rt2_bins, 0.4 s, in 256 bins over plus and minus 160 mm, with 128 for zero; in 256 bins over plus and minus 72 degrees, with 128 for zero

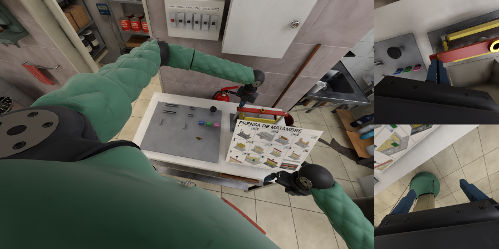R 411 -305 162, 0 0 -100, 0 -100 0, 110. L 787 -3 189, 0 0 -100, -16 -99 0, 4. Base. Head 29 57. Camera 123 30 855, 47 26 -84, 48 -88 -1

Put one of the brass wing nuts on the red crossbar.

0 128 128 128 128 128 128 0 128 128 128 128 128 50 255 128 128 128 128 128
